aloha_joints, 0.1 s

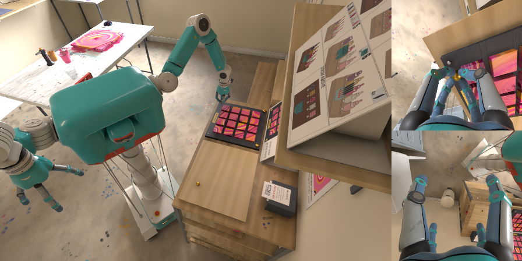R joints 99 69 -49 109 123 -115 -16, 342 -242 1268, 0 1 -100, 0 100 1, 126, tips 0 -73 123, 72 0 123, 0 72 123, -72 0 123. L joints 44 135 -116 116 -61 26 22, 38 640 908, 0 0 -100, 50 86 0, 13, tips 0 13 122, 13 0 123, 0 -13 122, -13 0 123. Torso joints 487. Base. Camera 775 -26 1781, -55 33 -76, 56 83 -4
[0.770, 2.364, -2.020, 2.022, -1.061, 0.460, 0.383, 0.10, 0.000, 0.013, 0.122, 0.013, 0.000, 0.123, 0.000, -0.013, 0.122, -0.013, 0.000, 0.123, 1.733, 1.200, -0.848, 1.911, 2.154, -2.009, -0.274, 1.00, 0.000, -0.073, 0.123, 0.072, 0.000, 0.123, 0.000, 0.072, 0.123, -0.072, 0.000, 0.123, 0.487, 0.000, 0.000, 0.000]

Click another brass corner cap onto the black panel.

[0.809, 2.370, -2.097, 1.984, -1.009, 0.452, 0.280, 0.00, 0.000, 0.003, 0.117, -0.004, 0.000, 0.114, 0.000, 0.003, 0.114, 0.004, 0.000, 0.113, 1.732, 1.200, -0.848, 1.909, 2.153, -2.009, -0.275, 1.00, 0.000, -0.073, 0.123, 0.072, 0.000, 0.123, 0.000, 0.072, 0.123, -0.072, 0.000, 0.123, 0.487, 0.000, 0.000, 0.000]
